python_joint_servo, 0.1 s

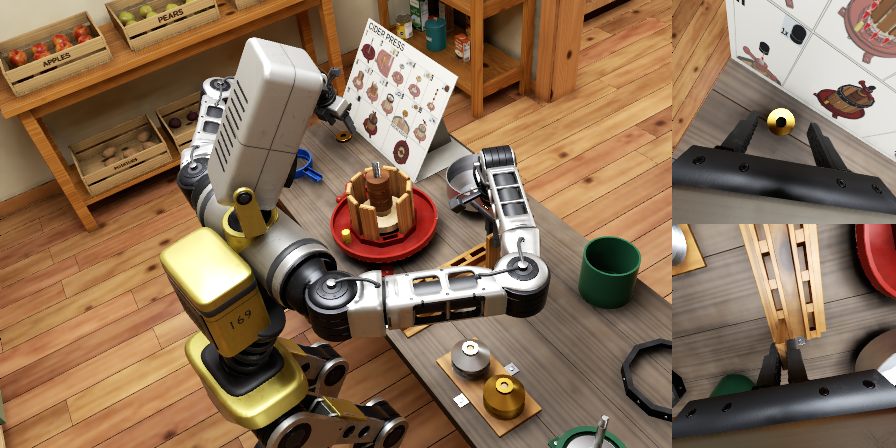R joints 88 40 -86 93 -91 93 -118, 480 -178 119, -1 0 -100, 16 99 0, 10. L joints 97 57 -119 62 -80 52 15, 573 484 50, 33 6 -94, 18 -98 0, 68. Torso joints 347. Base. Camera -253 -817 1139, 36 63 -69, 78 -61 -16
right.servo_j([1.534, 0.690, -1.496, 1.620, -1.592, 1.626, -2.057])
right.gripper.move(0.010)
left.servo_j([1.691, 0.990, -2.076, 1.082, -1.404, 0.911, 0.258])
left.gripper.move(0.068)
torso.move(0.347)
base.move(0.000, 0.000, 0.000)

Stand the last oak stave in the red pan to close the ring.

right.servo_j([1.591, 0.681, -1.463, 1.622, -1.543, 1.693, -2.031])
right.gripper.move(0.000)
